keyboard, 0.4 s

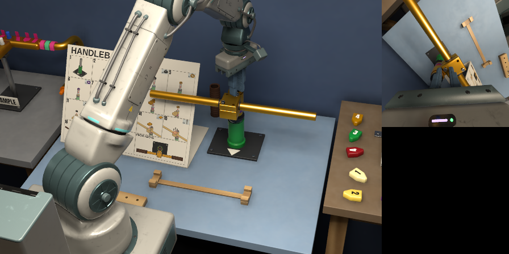R 71 847 1205, 0 100 0, -72 0 -69, 18. Base. Camera 1860, -4 63 78, 100 6 0

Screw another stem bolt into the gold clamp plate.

> f1 q50
